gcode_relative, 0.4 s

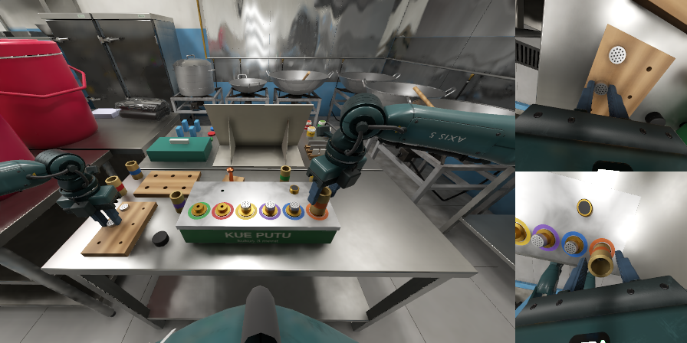R 418 -156 157, 10 5 -99, 44 -90 0, 50. L 422 444 35, 0 0 -100, 17 -99 0, 25. Base. Head 1 38. Camera 116 1 468, 79 1 -62, 1 -100 0

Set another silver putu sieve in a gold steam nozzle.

T1 G91 G1 X3.1 Y-1.1 Z22.3 A0.0 B0.0 C-0.7 S50.3
T2 G91 G1 X-0.6 Y-8.5 Z27.7 A0.0 B0.0 C-0.2 S0.0
